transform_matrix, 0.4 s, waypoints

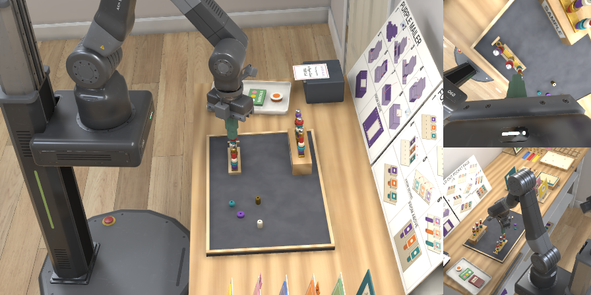R 425 -126 125, 0 0 -100, 87 -50 0, 0. Camera 597 -1517 1244, -11 76 -64, 99 9 -6
matrix: 0.500 0.866 0.002 0.425 0.866 -0.500 0.005 -0.126 0.005 0.000 -1.000 0.125; gripper: 0.000

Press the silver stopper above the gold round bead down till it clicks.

matrix: 0.500 0.866 0.003 0.427 0.866 -0.500 0.002 -0.138 0.003 0.001 -1.000 0.106
